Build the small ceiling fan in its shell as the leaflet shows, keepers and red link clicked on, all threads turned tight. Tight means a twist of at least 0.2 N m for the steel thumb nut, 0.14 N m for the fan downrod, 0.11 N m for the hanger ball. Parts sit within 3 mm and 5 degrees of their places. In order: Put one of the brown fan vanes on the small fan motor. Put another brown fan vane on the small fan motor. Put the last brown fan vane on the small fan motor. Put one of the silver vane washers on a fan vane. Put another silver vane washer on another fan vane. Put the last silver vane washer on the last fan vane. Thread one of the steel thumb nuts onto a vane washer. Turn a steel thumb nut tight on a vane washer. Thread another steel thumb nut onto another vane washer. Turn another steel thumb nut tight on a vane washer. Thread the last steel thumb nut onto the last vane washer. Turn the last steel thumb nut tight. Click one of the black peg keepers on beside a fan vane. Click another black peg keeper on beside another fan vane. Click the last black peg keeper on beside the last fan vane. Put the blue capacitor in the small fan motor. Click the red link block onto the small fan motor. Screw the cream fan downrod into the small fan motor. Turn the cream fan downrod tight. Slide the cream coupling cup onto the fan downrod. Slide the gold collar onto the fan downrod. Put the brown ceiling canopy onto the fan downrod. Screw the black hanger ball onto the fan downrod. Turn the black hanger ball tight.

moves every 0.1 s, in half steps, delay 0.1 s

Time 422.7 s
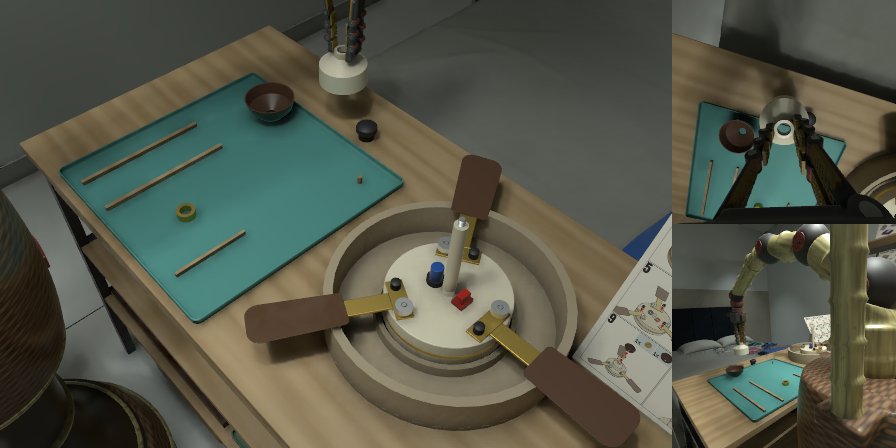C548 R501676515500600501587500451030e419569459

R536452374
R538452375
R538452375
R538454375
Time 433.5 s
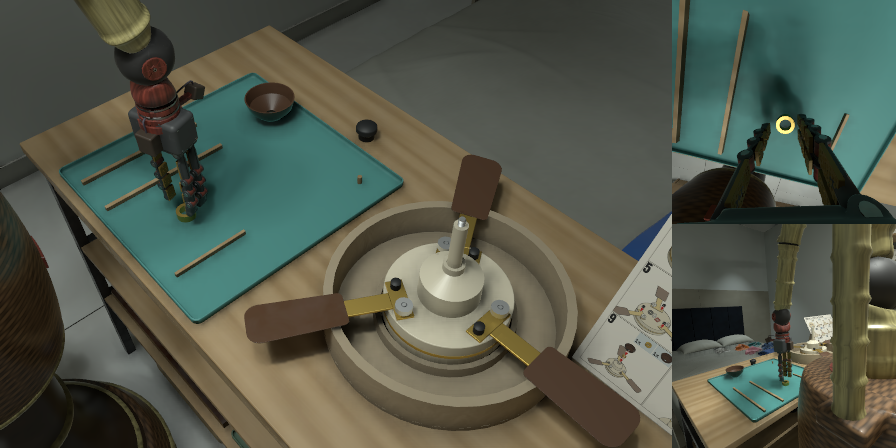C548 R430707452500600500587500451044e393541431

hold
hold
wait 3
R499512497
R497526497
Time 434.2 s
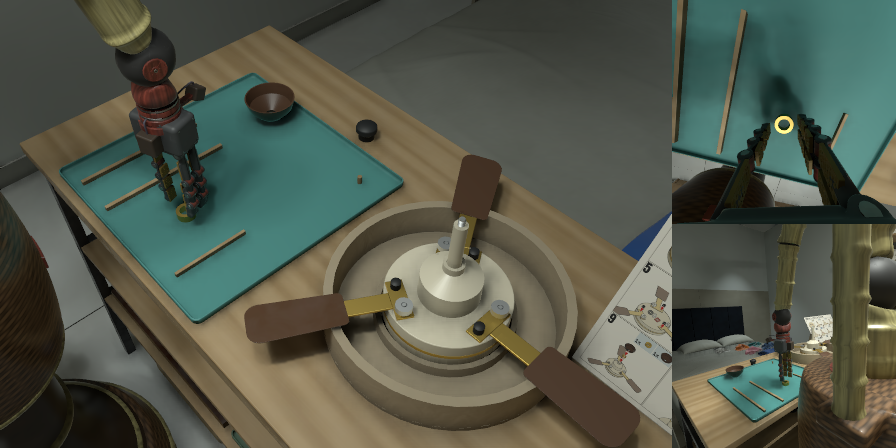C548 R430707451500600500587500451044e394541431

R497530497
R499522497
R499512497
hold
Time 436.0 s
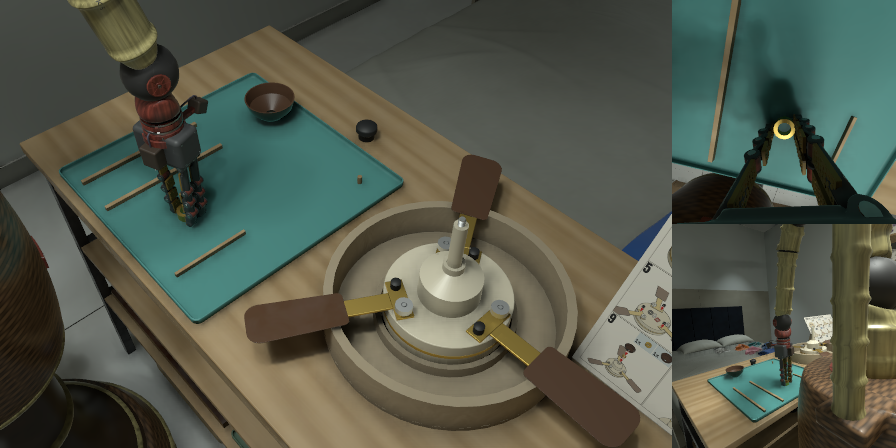C548 R430713451500600500587500451031e397545433

hold
hold
R502472496
R508444492
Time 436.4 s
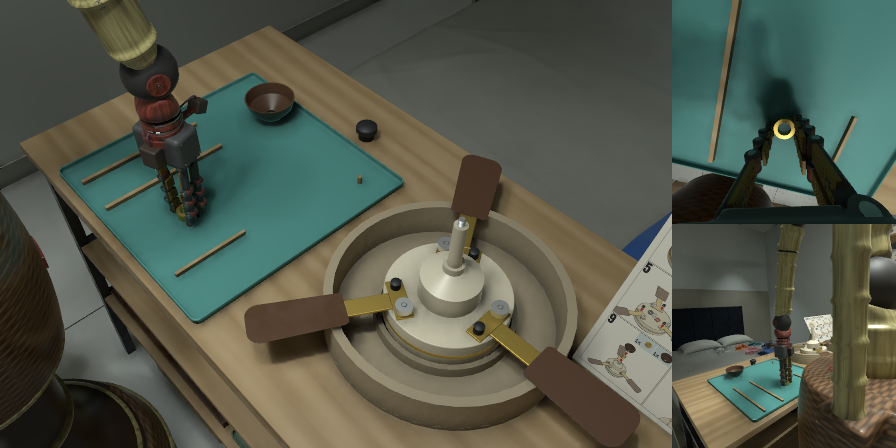C548 R429713451500600499587500451031e397546433

R532414481
R559404469
R590412454
R607432444
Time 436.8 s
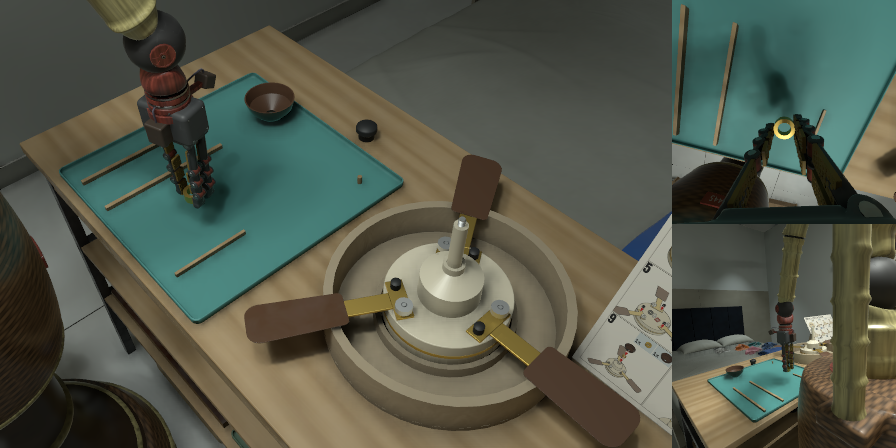C548 R438696447500600500587500451031e392536426

R616442440
R618442440
R616440440499500497500
R613440441
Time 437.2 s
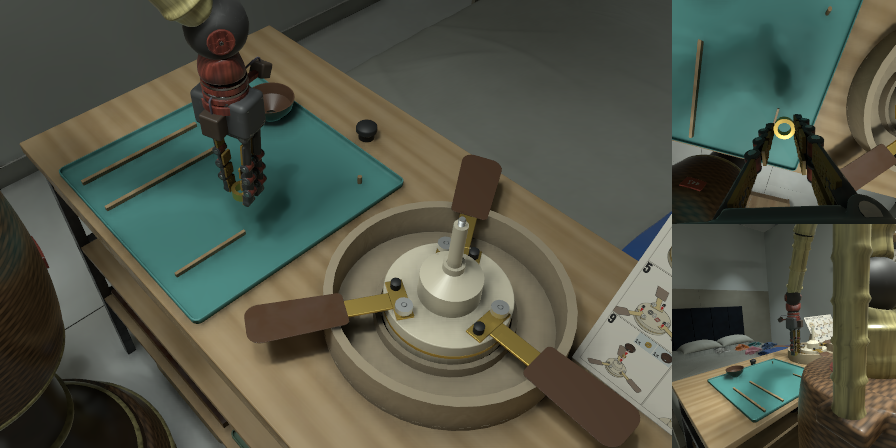C548 R462684435499600500587501451031e396534417

R613442441
R613442442
R614442443
R613442442
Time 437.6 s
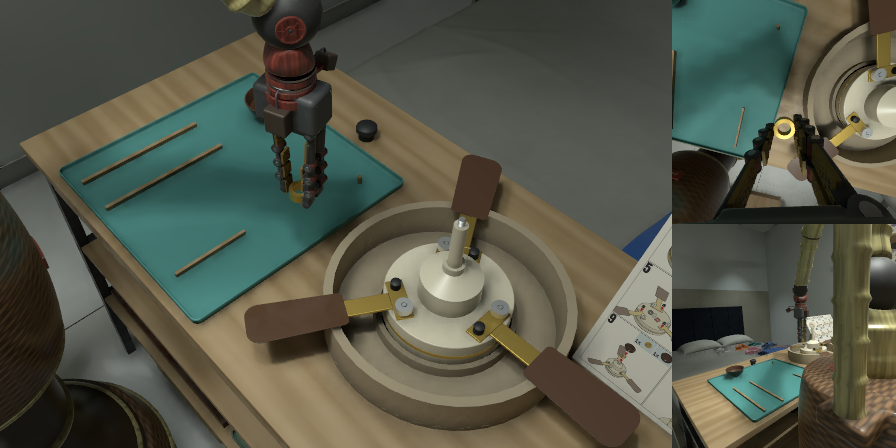C548 R485673423499600500587501451031e404536411

R613442442
R610442443
R612440444
R609442445
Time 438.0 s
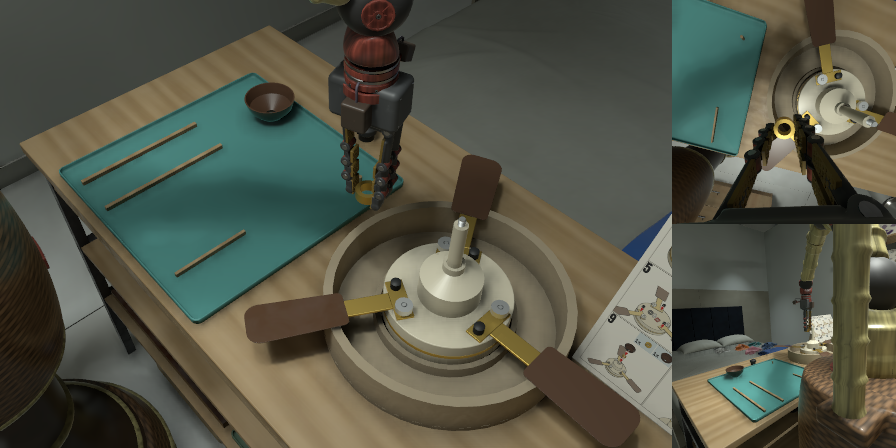C548 R509662411499600500587501451031e415541405

R609444445
R604452447
R581488459
R551526472
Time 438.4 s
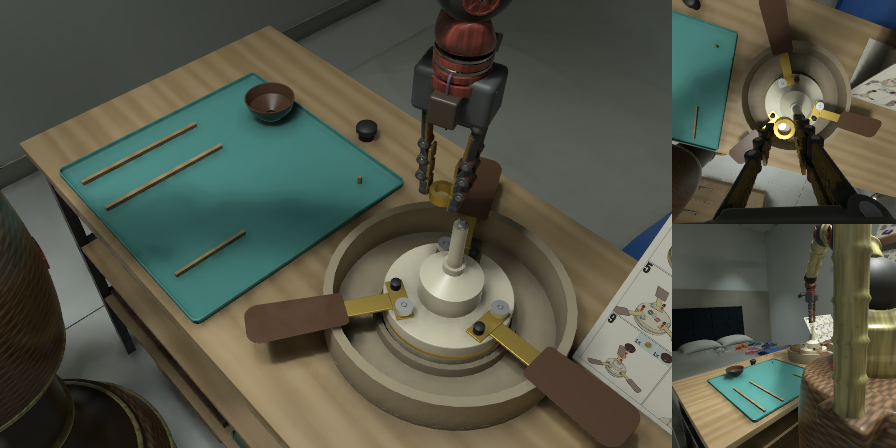C548 R532652399499600500587501451031e429553400

R523544488
R505532498
R494518504
hold
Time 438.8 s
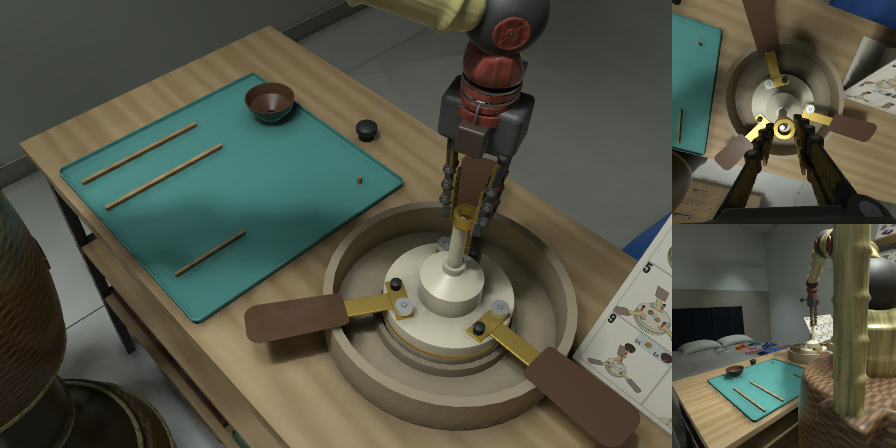C548 R538660397500600500587500451031e435562399

R497496501
hold
hold
hold
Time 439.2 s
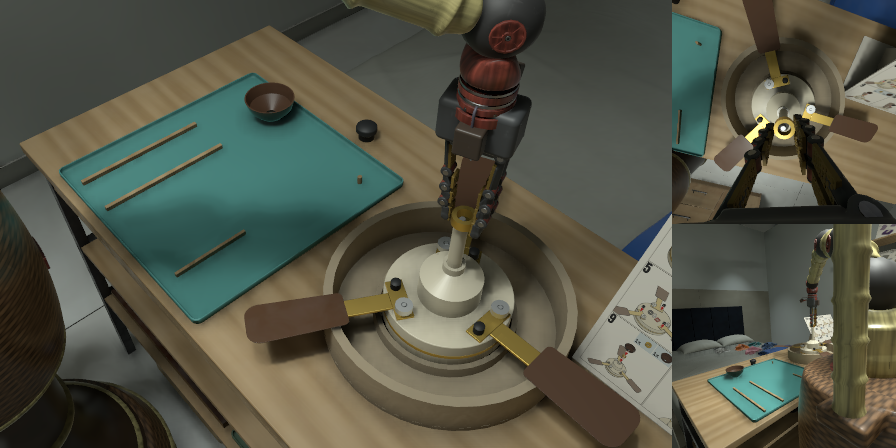C548 R537660397500600500587500451031e435562399

R495494502
R492492503
hold
hold
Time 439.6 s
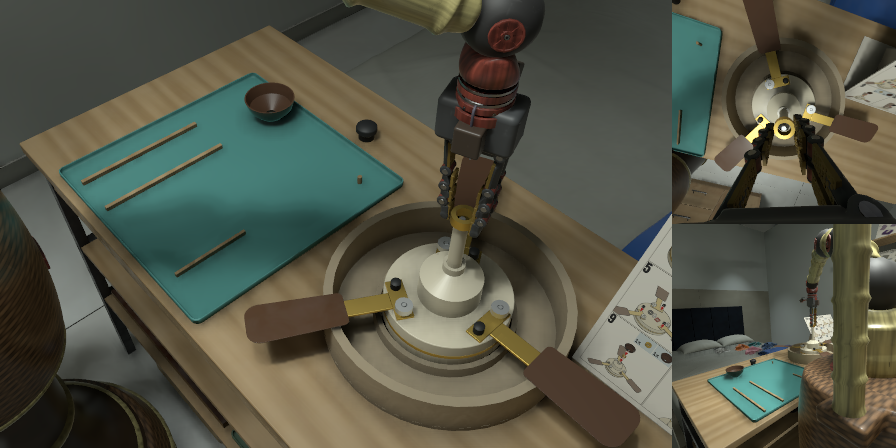C548 R537660397500600500587500451031e435561399

hold
hold
hold
hold
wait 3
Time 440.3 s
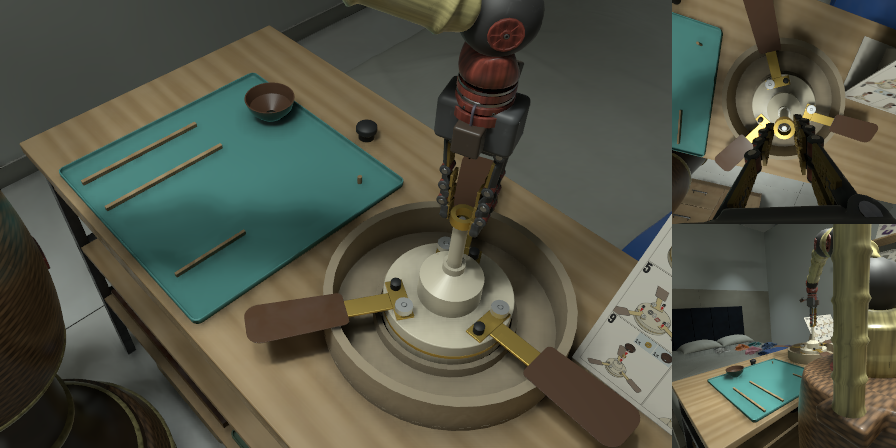C548 R537660397500600500587500451031e435561399

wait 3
R496496500
R496498500
hold
R496500500
R496502500
R496504500
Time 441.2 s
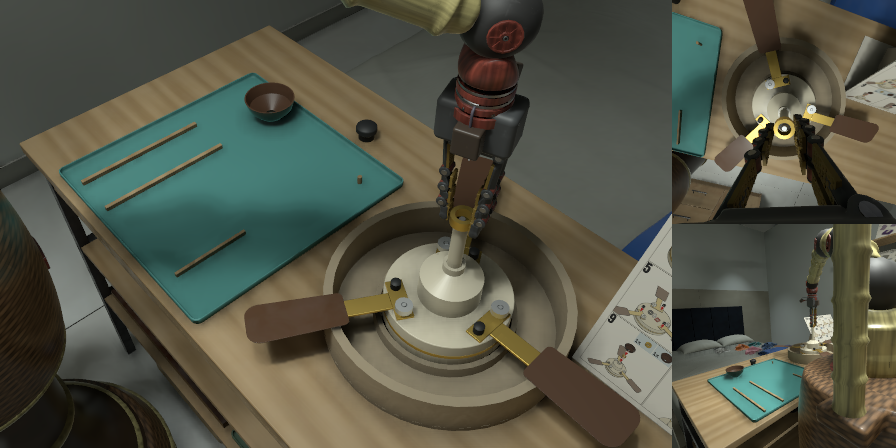C548 R537661397500600500587500451031e435561399

R496504500
R496502500
R496502500
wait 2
R496494500
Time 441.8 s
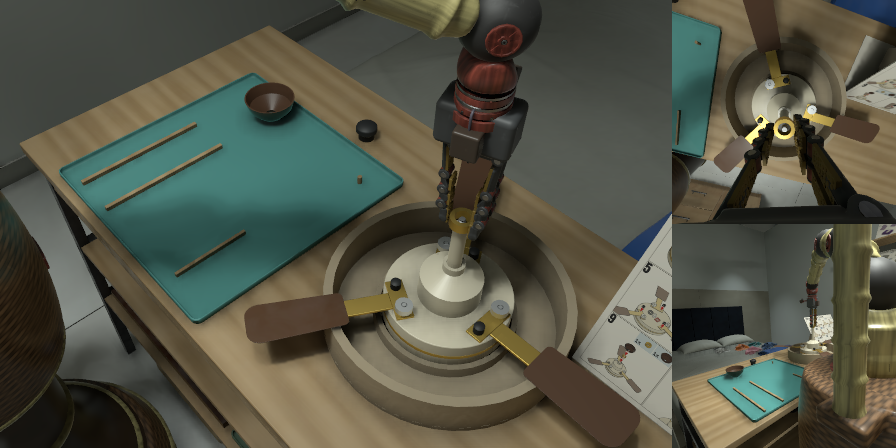C548 R537661397500600500587500451031e435562399

R496486500
hold
R496488500
hold
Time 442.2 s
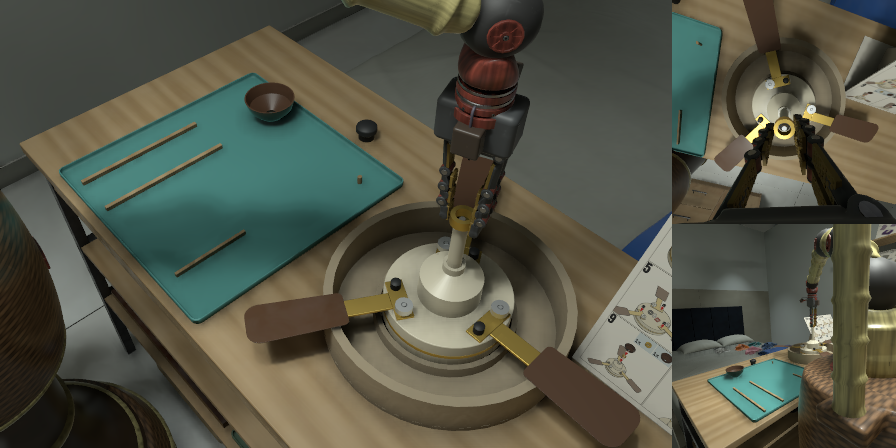C548 R537660397500600500587500451031e435561399

hold
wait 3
R496498498
R496502498
R496506498
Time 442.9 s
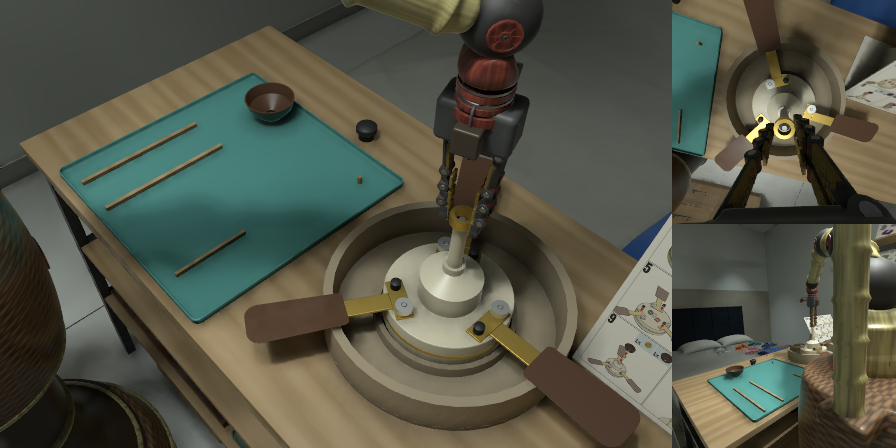C548 R537660397500600500587500451031e435561399

R497506501
R496504500
R496500500
R496498500
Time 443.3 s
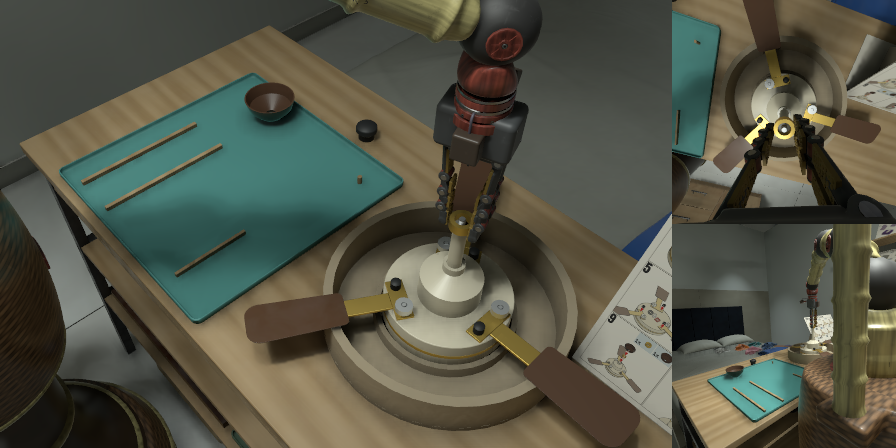C548 R537662397500600500587500451031e435562399

hold
hold
R497514501
R497534501
R497554501
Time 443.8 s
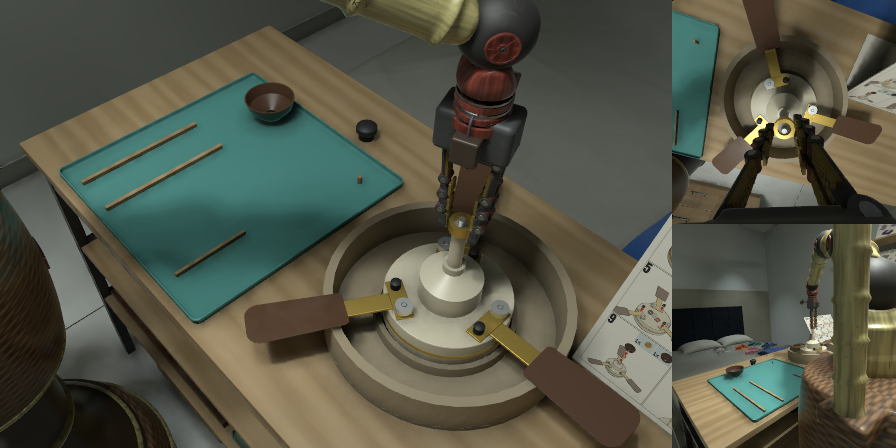C548 R537665397500600500587500451031e435562399

R498558499
R496556500
R496546500
R496532500
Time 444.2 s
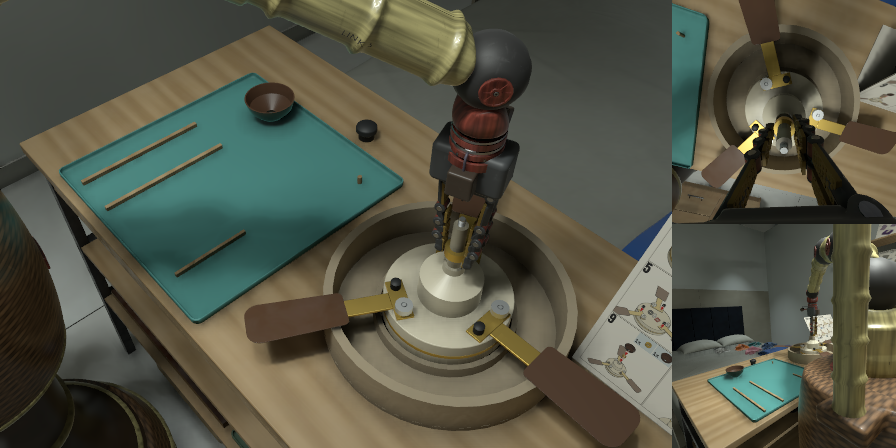C548 R537677397500600500587500451031e438568399

R496518500
R497506501
hold
hold
